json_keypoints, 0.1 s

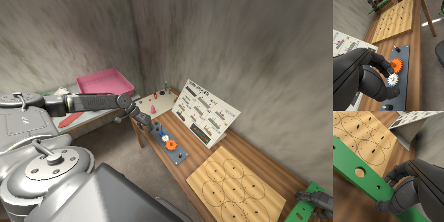R 434 -440 101, 0 -1 -100, 50 87 -1, 37, tips 13 14 105, 20 63 105, 5 63 105, -8 34 48, -18 34 44. L 377 316 180, -1 0 -100, -24 97 0, 26, tips 12 -20 104, 20 -58 105, 6 -59 106, -9 -34 56, -18 -33 50. Base. Camera 123 39 699, 61 34 -72, 49 -87 0
{"right": {"points": [433.8, -439.5, 221.2, 419.6, -465.0, 101.3, 447.9, -416.0, 101.0], "thumb": [13.1, 13.6, 104.6], "index": [19.9, 62.9, 105.4], "middle": [4.6, 62.7, 105.2], "ring": [-8.1, 34.5, 47.8], "little": [-18.0, 34.0, 43.7]}, "left": {"points": [378.1, 315.2, 300.0, 371.9, 337.9, 180.1, 382.8, 293.2, 179.9], "thumb": [12.4, -20.0, 104.3], "index": [20.2, -58.3, 105.2], "middle": [5.7, -59.0, 105.6], "ring": [-8.6, -33.5, 55.8], "little": [-18.1, -33.0, 50.2]}, "base": [0.0, 0.0, 0.000]}

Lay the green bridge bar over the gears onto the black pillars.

{"right": {"points": [427.7, -381.8, 243.5, 414.9, -397.8, 123.4, 441.1, -364.8, 123.6], "thumb": [14.9, 36.8, 99.4], "index": [18.9, 51.5, 103.3], "middle": [4.4, 51.4, 101.9], "ring": [-8.1, 34.6, 47.6], "little": [-17.7, 34.0, 43.7]}, "left": {"points": [377.9, 315.3, 300.0, 371.8, 338.0, 180.1, 382.8, 293.2, 179.9], "thumb": [12.5, -20.5, 104.1], "index": [20.1, -59.2, 105.1], "ring": [-8.7, -33.4, 55.8], "little": [-17.4, -33.1, 49.5]}, "base": [0.1, 0.0, 0.000]}
